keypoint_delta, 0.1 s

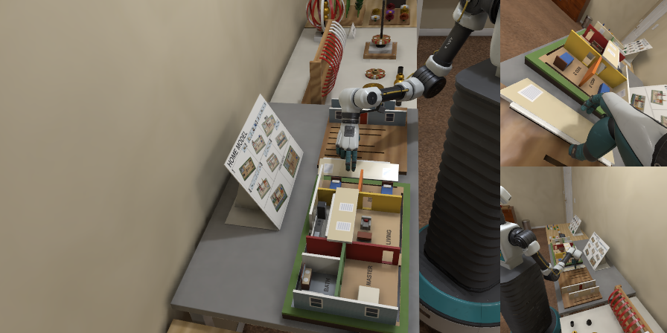R 250 1024 1261, 2 100 5, -27 6 -96, 69, tips 15 6 125, 23 89 125, 6 91 125, -10 41 66, -22 40 59. Base. Camera 1078, -7 62 78, 99 12 0

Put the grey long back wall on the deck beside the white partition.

R503501491500497496505500516t500505500i500495500m500495500r500500500l500500499 B500500500
